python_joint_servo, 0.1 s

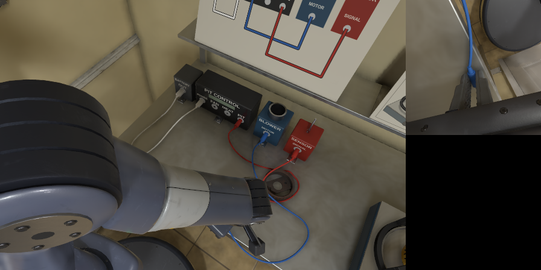R joints 53 34 105 16 49 -130, 306 -254 17, 9 21 -97, -91 41 0, 11. Torso joints 493. Base. Camera 126 -275 671, 51 17 -84, 31 -95 -1
arm.servo_j([0.929, 0.587, 1.836, 0.273, 0.854, -2.266])
arm.gripper.move(0.011)
torso.move(0.493)
base.move(0.000, 0.000, 0.000)

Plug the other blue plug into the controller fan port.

arm.servo_j([0.890, 0.502, 1.830, 0.282, 0.909, -2.090])
arm.gripper.move(0.000)
